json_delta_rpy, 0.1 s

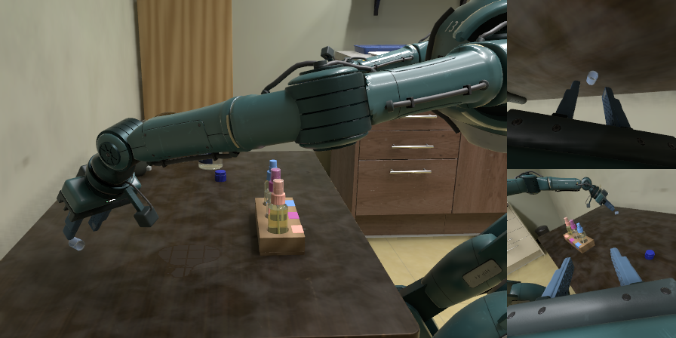R 399 -174 907, 23 94 -25, 97 -24 -1, 58. L 679 356 777, 59 -24 -77, 39 92 1, 36. Base. Camera 176 1017 1111, 29 -91 -29, -95 -30 0

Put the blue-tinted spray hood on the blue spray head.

{"left": {"position": {"x": 4.7, "y": -1.9, "z": -8.4}}}
